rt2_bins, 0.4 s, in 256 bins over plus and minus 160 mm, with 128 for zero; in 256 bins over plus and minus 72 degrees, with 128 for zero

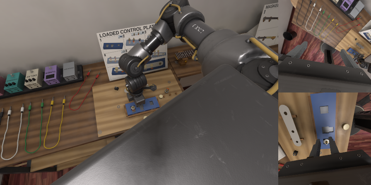R 370 -210 81, 0 0 -100, -98 19 0, 28. L 577 263 499, 0 0 -100, 0 -100 0, 110. Head -36 60. Camera 105 -37 746, 40 -29 -87, -58 -81 0

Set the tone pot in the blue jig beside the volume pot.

0 121 61 128 128 128 104 191 128 128 128 128 128 128 0 128 128
